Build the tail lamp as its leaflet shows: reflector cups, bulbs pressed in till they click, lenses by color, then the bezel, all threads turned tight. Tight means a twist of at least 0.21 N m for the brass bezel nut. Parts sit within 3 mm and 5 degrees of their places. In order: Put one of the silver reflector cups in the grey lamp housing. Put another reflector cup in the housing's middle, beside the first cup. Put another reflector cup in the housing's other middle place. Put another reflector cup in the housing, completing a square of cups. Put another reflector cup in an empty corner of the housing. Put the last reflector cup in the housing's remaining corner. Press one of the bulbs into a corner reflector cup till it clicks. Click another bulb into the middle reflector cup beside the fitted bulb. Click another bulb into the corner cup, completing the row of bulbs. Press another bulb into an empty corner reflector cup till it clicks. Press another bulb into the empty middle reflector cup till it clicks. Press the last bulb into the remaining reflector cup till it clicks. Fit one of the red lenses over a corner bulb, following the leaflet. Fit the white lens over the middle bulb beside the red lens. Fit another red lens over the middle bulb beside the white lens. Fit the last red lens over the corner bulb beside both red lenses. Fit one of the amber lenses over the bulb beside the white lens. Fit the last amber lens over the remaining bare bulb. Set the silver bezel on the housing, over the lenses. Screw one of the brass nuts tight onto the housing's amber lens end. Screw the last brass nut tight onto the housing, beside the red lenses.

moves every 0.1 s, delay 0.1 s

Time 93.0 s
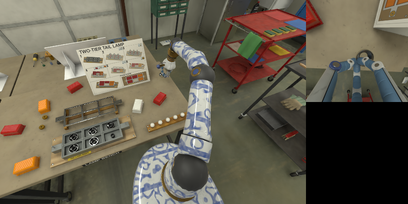C553 R524655431484598509497490599000t500493646i507504647m494503646e550584346

R465486444499489499500
R463494443499488499500
R462499443498487499500
R462500443498486499500e498475481
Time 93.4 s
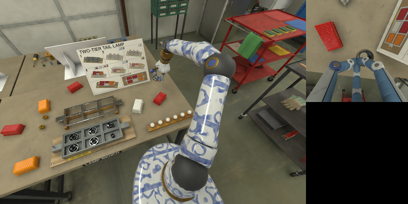C553 R510648410484598508482489598000t500493646i507504647m494503646e554565334

R462500442499485499500e497479482
R462500443499485499500
R462500443498485499500
R461500443498485500500
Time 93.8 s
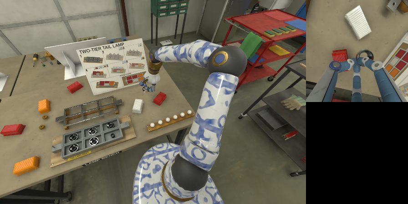C553 R495648387486599505463490592000t500493646i507504647m494503646e552554326

R462500443498485500500
R461500442499485500500e486488491
R461500443499485500500i485492490m513495492
R462500444499485500500
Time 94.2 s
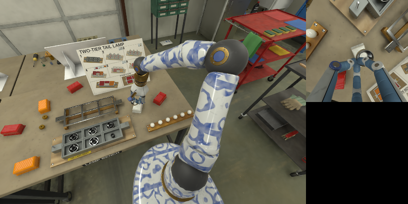C553 R479648363486599501444492583000t500493646i507504647m494503646e546548320

R464500446498487500500
R465501448498489500500
R468503453499491500500e480498500
R472506460499492501500e481500502
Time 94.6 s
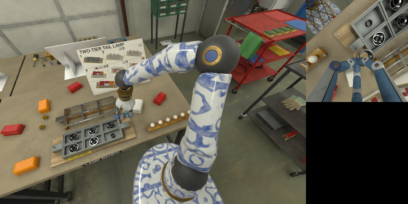C553 R463648340487599497430493571000t500493646i507504647m494503646e537544317

R480511469499494501500e482502505
R485515477499495501500e483504506
R490516485e486505507
R494514491e489505506
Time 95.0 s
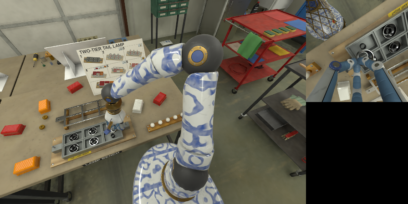C553 R454653327487599496423493564000t500493646i507504647m494503646e528544319

R498508496500500500500
hold
hold
hold
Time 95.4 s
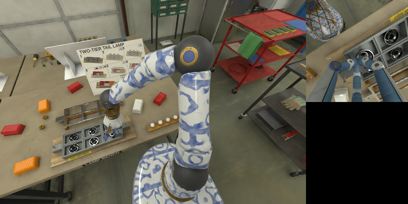C553 R453657324487599495423493563000t500493646i507504647m494503646e525546320

hold
R499504500499500501500
R499508500499500503500
R499510500499500503500
R500509500499500502500i484492490m513496493
